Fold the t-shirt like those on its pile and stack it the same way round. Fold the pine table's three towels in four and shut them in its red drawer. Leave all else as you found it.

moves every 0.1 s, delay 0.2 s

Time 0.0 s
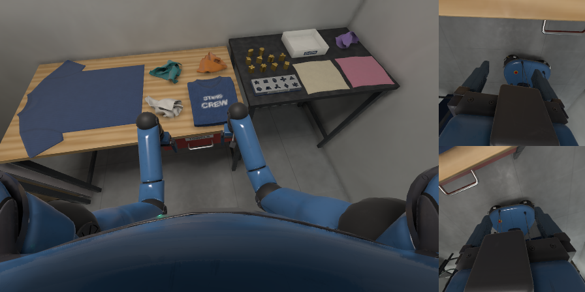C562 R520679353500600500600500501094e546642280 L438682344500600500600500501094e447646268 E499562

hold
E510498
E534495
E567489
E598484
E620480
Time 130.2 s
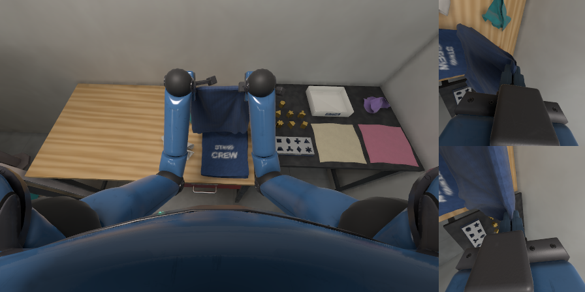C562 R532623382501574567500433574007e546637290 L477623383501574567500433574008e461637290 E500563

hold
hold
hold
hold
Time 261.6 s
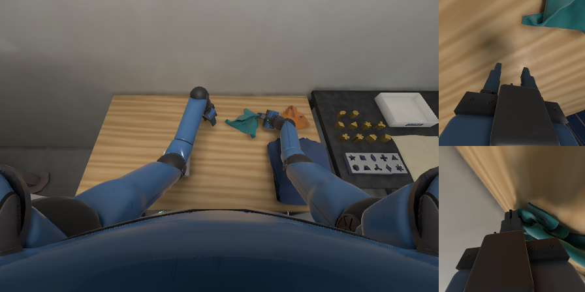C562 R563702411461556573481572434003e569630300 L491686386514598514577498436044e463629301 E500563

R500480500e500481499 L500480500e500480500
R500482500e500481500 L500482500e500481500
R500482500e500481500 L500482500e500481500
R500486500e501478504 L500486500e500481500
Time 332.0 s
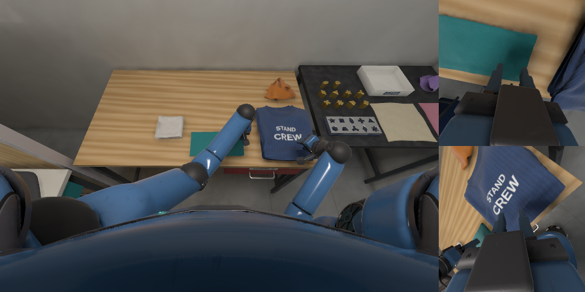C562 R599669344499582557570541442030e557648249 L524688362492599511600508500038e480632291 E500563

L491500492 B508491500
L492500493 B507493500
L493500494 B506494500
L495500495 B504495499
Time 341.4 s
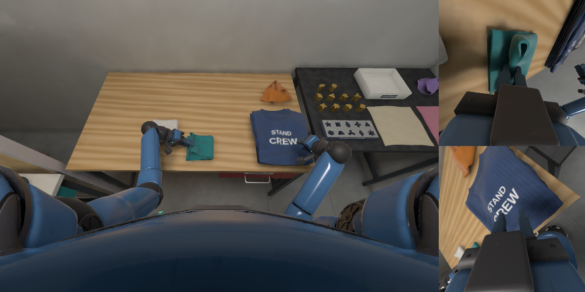C562 R599669344500582557570541442030e556648248 L467700357573568501568427500012e442642281 E500563

hold
L500500499500500500500
hold
L500500500500500500515
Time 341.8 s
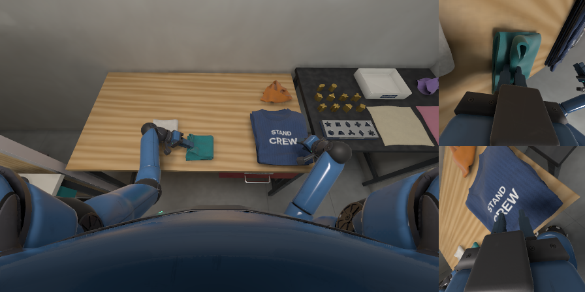C562 R599669344500582557570541442030e556648248 L467701357574567500567426501012e441641283 E500563

L501499500500500500511
L502497500500500500521
L503496500
L504496500
L502497500
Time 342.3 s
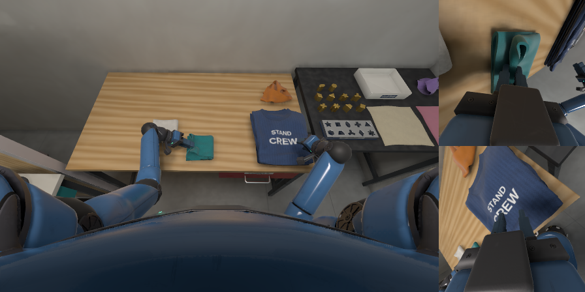C562 R599669344500582557570541442030e556648248 L467701358574567500567426501024e441641282 E500563

L499498500
L495498500
L490498500
L486496500
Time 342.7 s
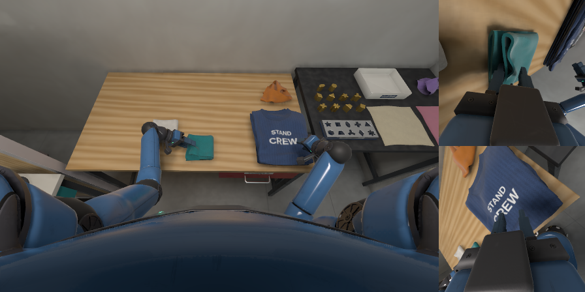C562 R599669344500582557570541442030e556648248 L467700357574567500567426501033e441641282 E500563

L484493500
L484487500
L486484500
L493489499
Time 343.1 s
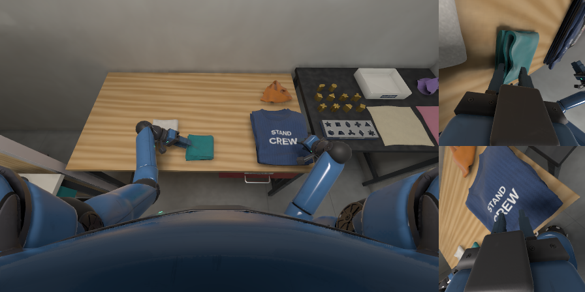C562 R599669344500582557570541442030e556648248 L460695358574567500567426501033e439641283 E500563

hold
L500500500
hold
R500500501500500500503 L500499500
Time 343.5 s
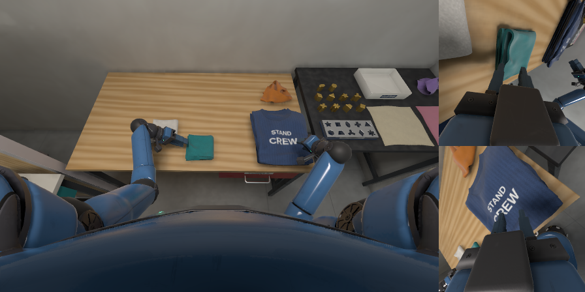C562 R599669344500582557570541442030e556648248 L458693358574567500567426501033e439641282 E500563

R497499505499498499500 L503495502500499500500
R494498510499495497507 L506491504500497500500
R492498517498492496500 L510486507500495500500
R489498522497490495506 L513481509500494500500
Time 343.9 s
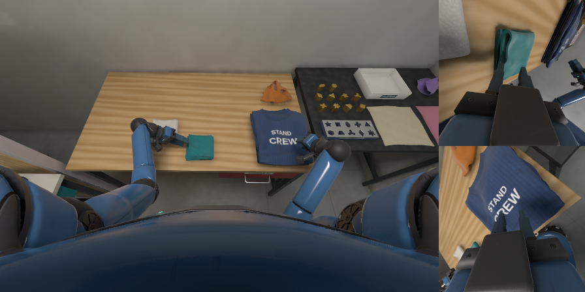C562 R597669347499583556575538445037e557648250 L460691359574567502567426503033e439641282 E500563

R487497526496488493500 L518479512500493500500
R486497528496487493504 L521480514500492500500
R487498527496487493500 L524486515500492500500
R488499525497489494503 L526492516500492500503
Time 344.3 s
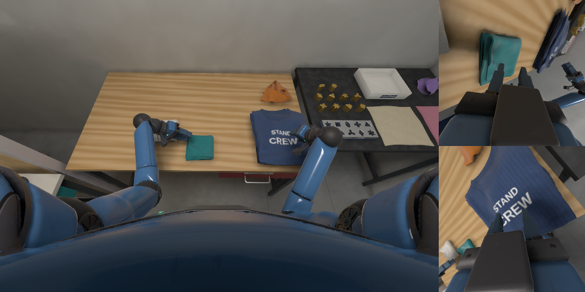C562 R592668358498586551585528456047e562647260 L467683364573568510567426509033e442642280 E500563

R489499524497491495500 L528495516500492500500
R490500524497492496503 L529496516500493500500
R490500523498492496500 L531497517500493500500
R491500522498492496503 L534497518500492500500
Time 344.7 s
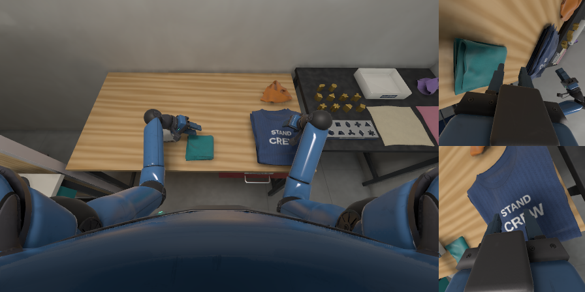C562 R587668369497589546593519469053e564645271 L480680371571568518566427518033e446642281 E500563

R491500522498492496500 L536497518500492501500
R492501521498492496503 L537497519501492501500
R493501520498492495500 L539498519501493500500
R493501519498492495503 L541499519500493500500
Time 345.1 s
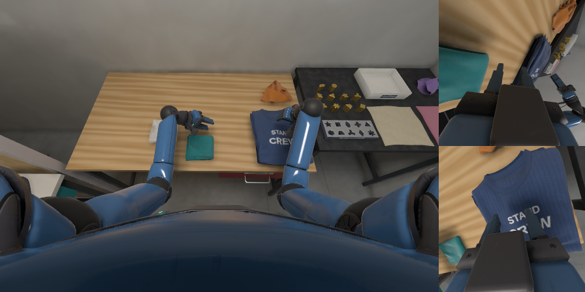C562 R583668379498590543597512480059e565642280 L496679379568569526564427525036e451641284 E500563

R494501517498492496500 L543498520500492500503
R494502516498492496500 L544498521500492500500
R496502514498493496500 L542499519500493501500
R497502511498494497503 L537499516501494501500
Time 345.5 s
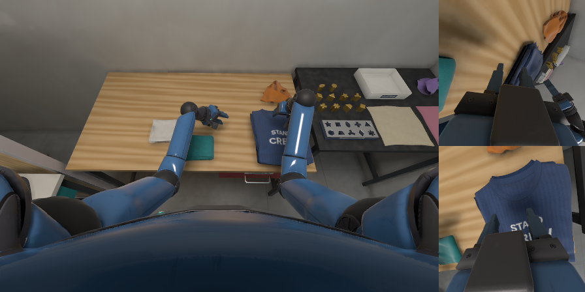C562 R580669387499592540600504493062e565638289 L515679388564569533561428533036e459637291 E500563

R498501508499495498500 L528499513501496500500
R499501505499497498500 L519499509500497500500
R499500502 L510499504
hold
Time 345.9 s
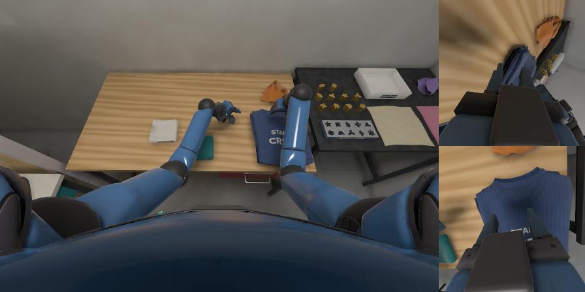C562 R579670391500593537600500500065e565636293 L529679394561569538559428537039e466633297 E500563

hold
hold
hold
hold
hold
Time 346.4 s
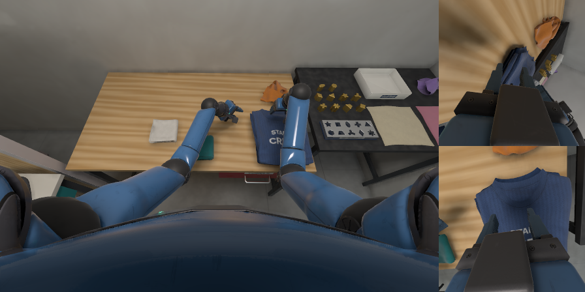C562 R579670391500593537600500500065e565636293 L529679394561569538559428537039e466632297 E500563

hold
B502499500
B507497500
B512495501
B516494501
B520492501
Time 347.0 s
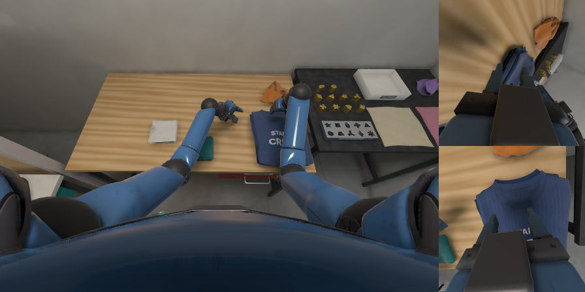C562 R579670391500593537600500500065e565636294 L529678395561569538559428537039e467632298 E500563

B524490501
B527489501
B529488501
B530488501
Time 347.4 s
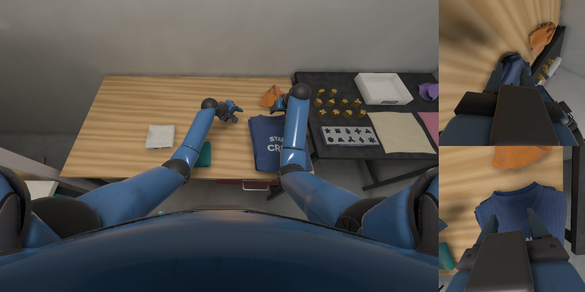C562 R579670391500593537600500500065e565636293 L529678394561569538559428537039e466632297 E500563

B531487501
B532487501
B532487501
B531488501
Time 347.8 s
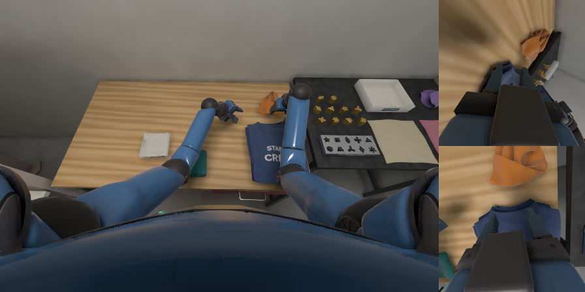C562 R579670391500593537600500500065e565636293 L529678394561569538559428537039e466632297 E500563

B529488501
B526489501
B523491501
B519492501
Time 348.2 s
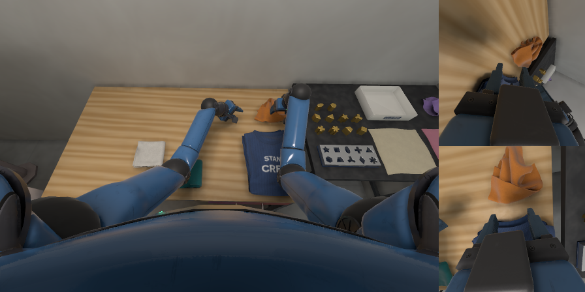C562 R579670391500593537600500500065e565636292 L529679394561569538559428537039e466632296 E500563

B515494501
B511496501
B506498500
L499499499
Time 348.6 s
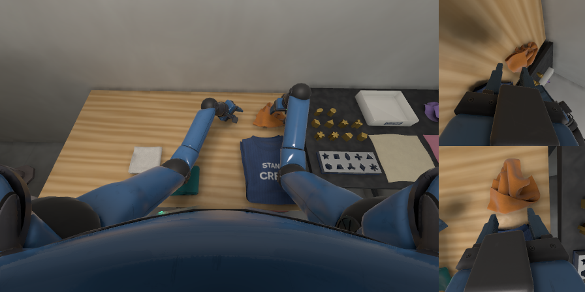C562 R579670391500593537600500500065e565636293 L529679394561569538559428537039e466632297 E500563

hold
hold
hold
hold
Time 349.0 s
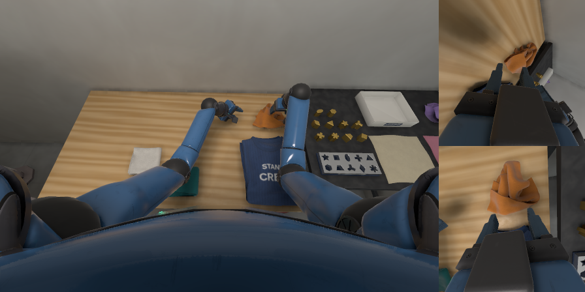C562 R579670391500593537600500500065e565636293 L529678395561569538559428537039e466632297 E500563

hold
hold
hold
hold
